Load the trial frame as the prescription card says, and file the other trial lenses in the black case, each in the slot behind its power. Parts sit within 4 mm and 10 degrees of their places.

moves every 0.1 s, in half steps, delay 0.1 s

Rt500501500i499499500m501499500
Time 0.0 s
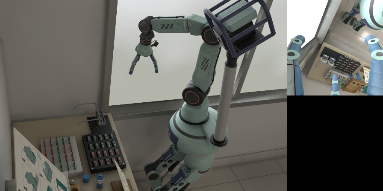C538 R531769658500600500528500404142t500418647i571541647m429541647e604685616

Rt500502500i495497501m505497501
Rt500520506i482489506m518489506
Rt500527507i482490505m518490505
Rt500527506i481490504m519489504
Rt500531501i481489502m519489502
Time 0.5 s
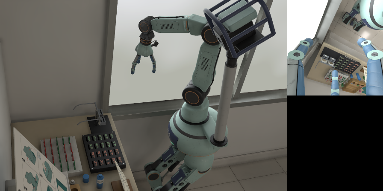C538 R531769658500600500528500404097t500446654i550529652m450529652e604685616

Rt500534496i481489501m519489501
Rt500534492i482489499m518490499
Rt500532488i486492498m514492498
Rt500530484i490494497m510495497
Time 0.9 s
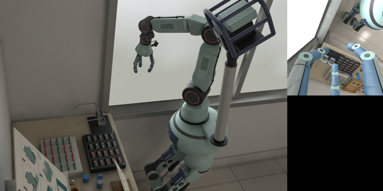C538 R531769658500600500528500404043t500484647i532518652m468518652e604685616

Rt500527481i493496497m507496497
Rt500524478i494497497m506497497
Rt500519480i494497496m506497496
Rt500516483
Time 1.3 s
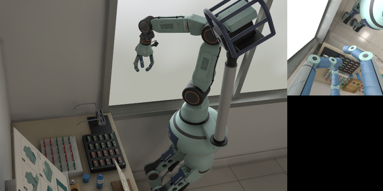C538 R531769658500600500528500404031t500516622i524514648m476514648e604685616

Rt500512482i498499499 B503503501
Rt500507488m500499500 B510510502
Rt500503493 B520518504
Rt500500496 B527524505
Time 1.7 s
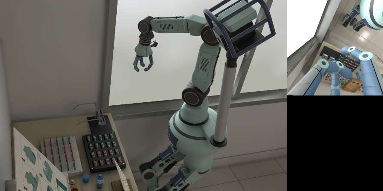C538 R527769651500600500529500404036t500528605i522513647m478512647e601685611

Rt500500496 B530527506
Rt500500496 B527525506
Rt500500496 B521520505
B513512503
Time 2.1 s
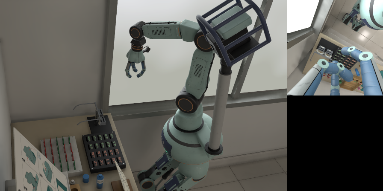C538 R519769636500600500531500405036t500528600i522513647m478512647e593685598

hold
hold
Rt500500501
hold
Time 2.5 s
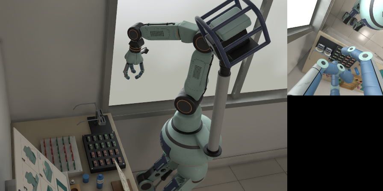C538 R519769637500600500531500405036t500528599i522513647m478512647e592685597

Rt500500502
hold
Rt500501502
hold
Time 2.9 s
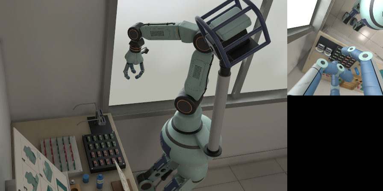C538 R519769636500600500531500405036t500528601i522513647m478512647e592685597

hold
R491504487500506500500
R481510473497512501500
R468518455495520503500
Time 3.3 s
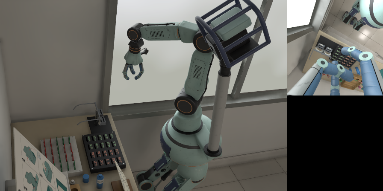C538 R517770633500600500527500404036t500529602i522513647m478512647e592685598

R455524436493528502500
R448526425492532504500
R445528422492534504500
R445530420492536506500
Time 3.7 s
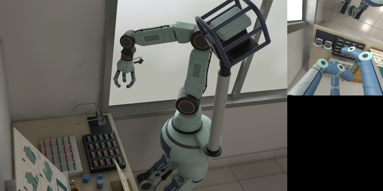C538 R506776618498600496504496400036t500529602i522513647m478512647e587684602

R445532420492536506500
R445534420490536505500
R443534420490536505500
R443534420490536505500
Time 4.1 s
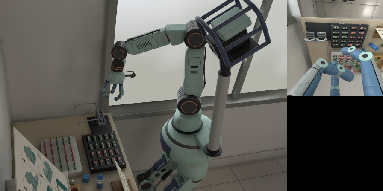C538 R493783601493599492477490403036t500529602i522513647m478512647e577685604

R445536420490536505500
R447536421492534506500
R447538421492536506500
R445540420490536505500
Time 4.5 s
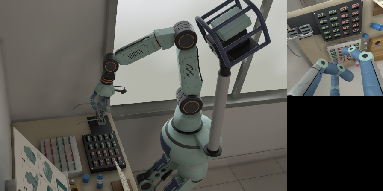C538 R481791583487599490452485414036t500529602i522513647m478512647e565688601

R445542422490536505500
R446542425492536504500
R448544425492534504500
R450546426492534506500
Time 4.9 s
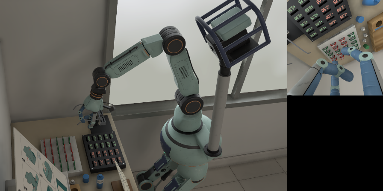C538 R469800566482598489431479430036t500529602i522513647m478512647e551694595

R450550426490536505500
R449554428490536505500
R450560430492536506500
R456566434492536506500
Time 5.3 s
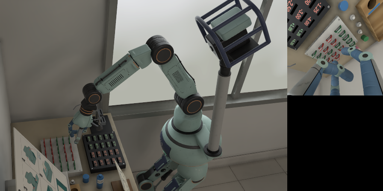C538 R458812550476596489416473452036t500529602i522513647m478512647e539703586

R458572439492534506500
R465574451494524505500
R474576463497514503500
R484560478
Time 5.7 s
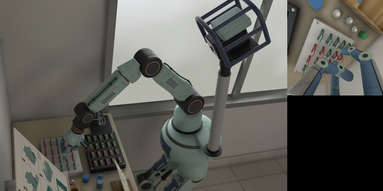C538 R450830538471595491409470470036t500529602i522513647m478512647e529716577

R492540493
R498522499
hold
hold
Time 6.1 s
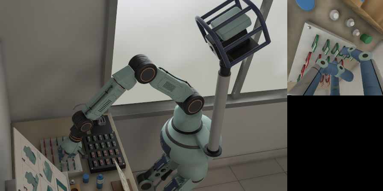C538 R449834538471595491410469470036t500529602i522513647m478512647e526719576

hold
R497504503
R494508506t500499500
R494512505
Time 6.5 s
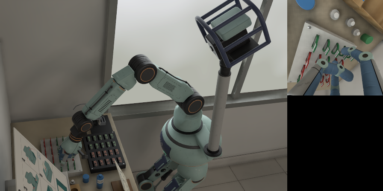C538 R449834539471595491410469470036t500529602i522513647m478512647e526720576

R497514501
R500516500
R500518500t500501500
R500512500
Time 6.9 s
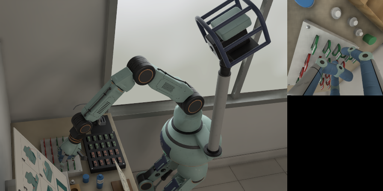C538 R448838539471595491410469470036t500528602i522513647m478512647e524722575

hold
Rt500500499
Rt500499500
Ri499499500m502500500
hold
Rm502499500
Ri498499500
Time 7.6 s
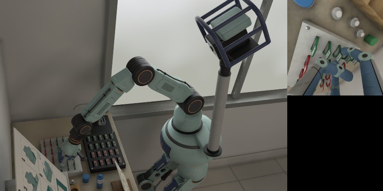C538 R448838539471595491410469470034t500528602i521512647m480512647e524722575

Rt500501500m501499500
Rt500500499i498499500m501499500
Ri498499500m502499500
Rt500500499i498499500
Rm502499500
Rt500500501i498499500
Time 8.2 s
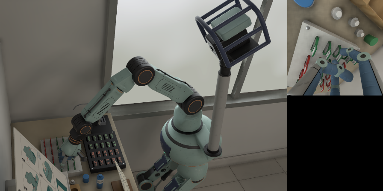C538 R448838539471595491410469470030t500528601i518511647m482510647e524722575

Rt500500501
Ri498499499m502499500
Rt500500499i497498499
hold
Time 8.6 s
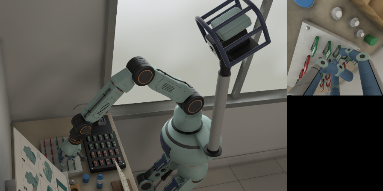C538 R448838539471595491410469470029t500528602i517509647m482510647e524722575

Rm503499499
R500498500t500500501
R500484500i497500499m504500499
R500464500i497501499
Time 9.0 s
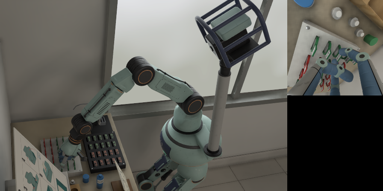C538 R448836539471595491410469470028t500528602i517509647m483510647e525721575

R500436500
R501416503
R508406515
R515410532499500502500
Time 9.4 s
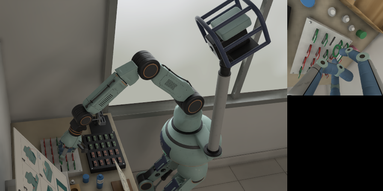C538 R449820540470595491410469470029t500528602i517510647m483510647e531712579

R527428556
R538454579499502502500
R543474593497502503500
R545488598499500504500
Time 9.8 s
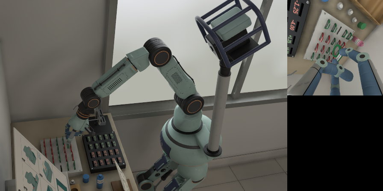C538 R457809556468594489410466472029t500528602i517510647m483510647e543700589

R545496598499500504500
R546500596
R548502596499500502500
R547502598501500504500
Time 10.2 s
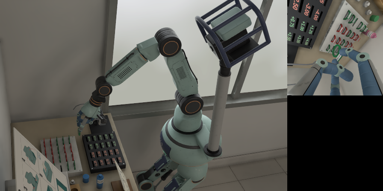C538 R469808580465593487412462472029t500528602i517510647m483510647e553693598

R546500600501500504500
R545500598499500502500
R545502598499500502500
R547502598501500503500
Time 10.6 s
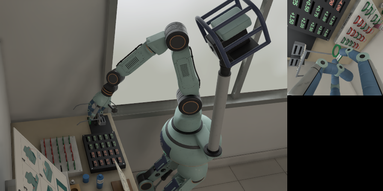C538 R479808602462591486413459473029t500528602i517510647m483510647e562689604

R548502596501500504500
R545510591
R533536569499500502500
R521562542
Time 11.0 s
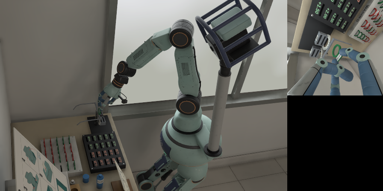C538 R487811618459590485414456473029t500528602i517510647m483510647e564688608

R509562519503500499500
R504546508
R502524501
R501506498
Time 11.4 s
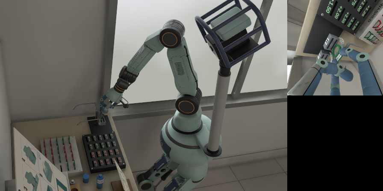C538 R488822620460590485414457473029t500528602i517510647m483510647e555692611

hold
R500500500
hold
hold
R499504497
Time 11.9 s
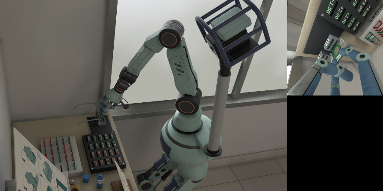C538 R488822620459590486414457473029t500528602i517510647m483510647e555692611

R497508495
R499510497
R500508500
R500506500
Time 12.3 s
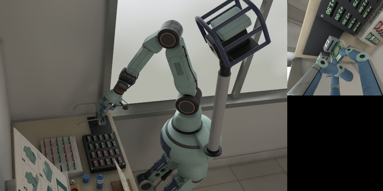C538 R487823620459590486414457473029t500528602i517510647m483510647e553692611

R500506500
R500510500
R498512499
R498516499
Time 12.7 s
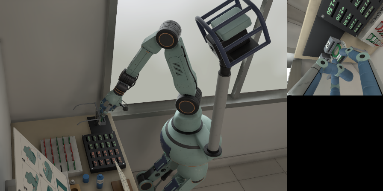C538 R487826619459590486414457473029t500528602i517510647m483510647e551693612

R498516499
R498510499
hold
hold
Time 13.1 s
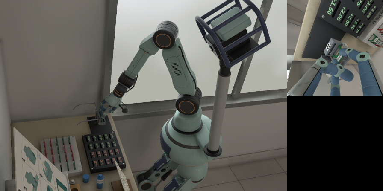C538 R487828619459590486414457473029t500528602i517510647m483510647e549694612

hold
Ri501501500m499501500
Rt500500499
Ri501501500
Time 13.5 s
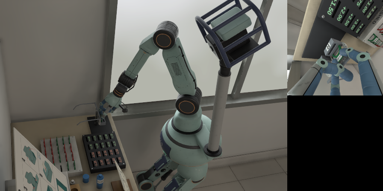C538 R487828619459590486414457473031t500528602i518511647m482511647e549694612

Ri502501500m498501500
hold
Rt500500501i502501500
Rm498501500
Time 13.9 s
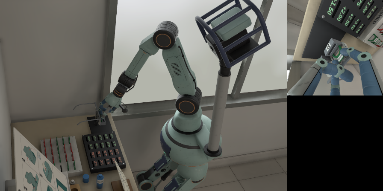C538 R487828619459590486414457473033t500528602i520512647m481512647e549694612

Ri501500500
Rt500500499i501500500
Rt500500499
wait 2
R504480501t500500501m499500499
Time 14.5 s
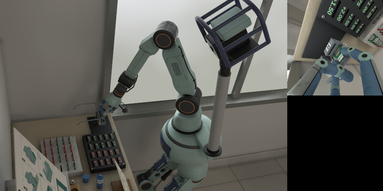C538 R487828619459590486414457473035t500528601i521512647m479513647e549694612

R504460499
R496446480
R480444456501500498500t500500499
R466464429501500496500t500500499
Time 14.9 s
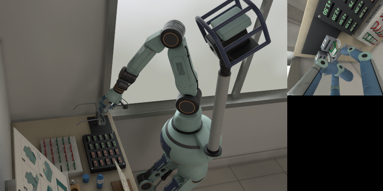C538 R486817615460590486414457472035t500528602i521512647m479512646e559690608

R456488411502500494500
R451498401502500494500
R454498400502500494500t500500501
R455498400499500496500
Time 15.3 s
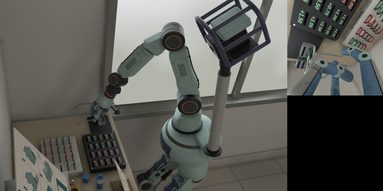C538 R476816595464593488412462471035t500528601i521512647m479513646e555692603

R454500400499500496500
R455504402500500494500t500500499
R457510403502500494500t500500499
R456520405501500496500
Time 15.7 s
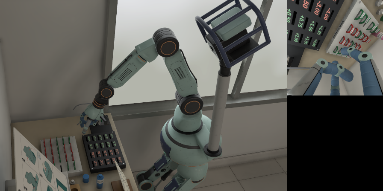C538 R466817573468594490410467471035t500528601i521512647m479513646e546697595

R459534410499500496500t500500501
R470554434
R481568459501500498500
R491558481
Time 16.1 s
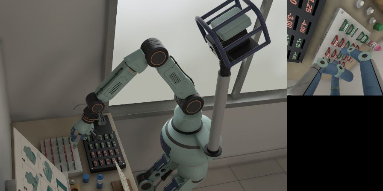C538 R459827558471595491409470471035t500528602i521512647m479513646e534707586

R497540495t500500499
R500520500
hold
hold
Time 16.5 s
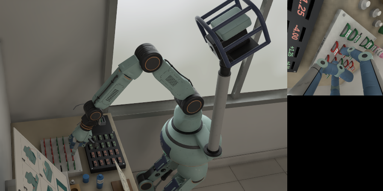C538 R459833557471595491409469471035t500528601i521512647m479513646e531710585

Rt500500501
R500502500
R502514501
R502524501t500500499
R500526500t500500499
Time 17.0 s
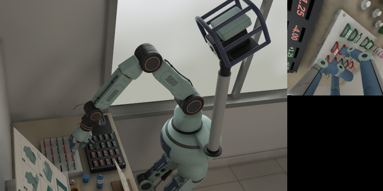C538 R459835557471595491409469471035t500528602i521512647m479513646e530711584

R500520500
R500512500
Rt500500501
hold
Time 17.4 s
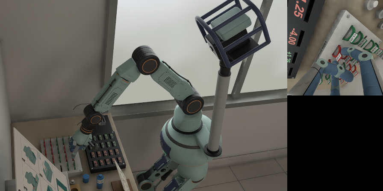C538 R459839557471595491409469471035t500528601i521512647m479513646e529713584

hold
Rt500500499i498499500m501499500
Rt500500499
hold
Rt500500501i498499500m502499501
Rm502499500
Ri498498499
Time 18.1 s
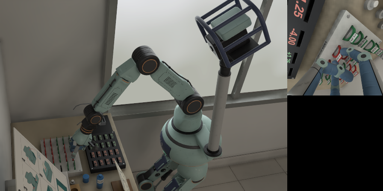C538 R459839557471595491409469471032t500528602i518511647m480511647e529713584

Rm502499500
Rt500500499
Ri499500500
Rm502499500
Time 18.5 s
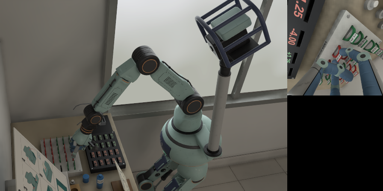C538 R459839557471595491409469471030t500528602i518510646m482511647e529713584

hold
Rt500500501m502499500
Ri498500500m503499499
hold
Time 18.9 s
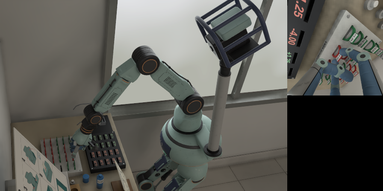C538 R459839557471595491409469471030t500528602i518510647m483510647e529713584

R500498500m503499499
R500482500i497500500m503499499
R500464500
R500442500i496499499
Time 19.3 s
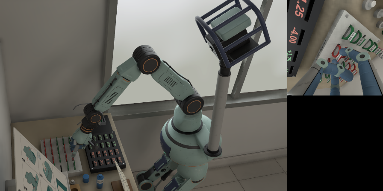C538 R459833557471595490409469471029t500529602i517510648m483509647e531711585

R501424503
R503414511499500502500
R507412523
R514428548499500502500
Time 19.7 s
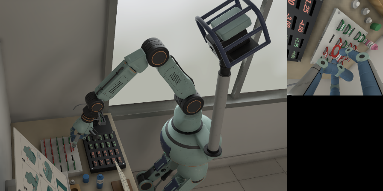C538 R460816560470595490410468471029t500528602i517510647m483509647e541701589

R521450574499500502500
R525470587499500502500
R527484594499500504500
R529494595499500504500
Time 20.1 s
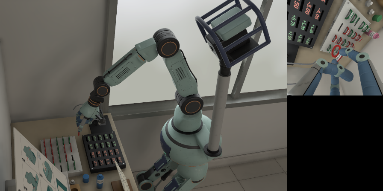C538 R466808580467594488411465471029t500529602i517510647m483509647e551694598

R529498597499500504500
R529500597499502504500
R529502597
R529502597501500504500
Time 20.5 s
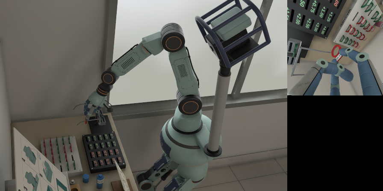C538 R472808599464593487412462473029t500529602i517510647m483509647e557691604

R529502595
R531502595499500504500
R531502595499500504500
R529504597
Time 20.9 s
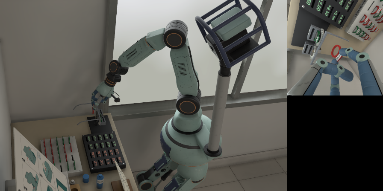C538 R478808620461591485413458473029t500529602i517510647m483509647e560690609

R529512590501500503500
R520536565
R512558537
R506560514500500500500
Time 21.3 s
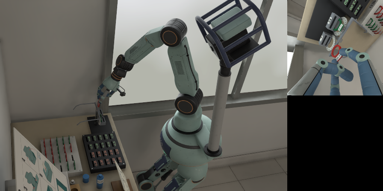C538 R483817635460590485414457473029t500529602i517510647m483509647e555692615

R503544503
R502524501
hold
hold
